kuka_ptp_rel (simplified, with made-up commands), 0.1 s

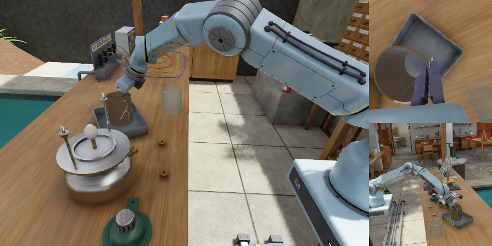R joints 16 62 -33 62 46 47 115, 727 -362 117, 50 -12 -86, -22 -97 1, 3. Torso joints 576. Base. Camera 504 343 460, -1 -84 -55, -100 -2 5

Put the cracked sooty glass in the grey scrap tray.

PTP_REL {A1 0.08, A2 0.28, A3 0.27, A4 0.18, A5 0.44, A6 -0.54, A7 -0.27}
GRIP(0.0)
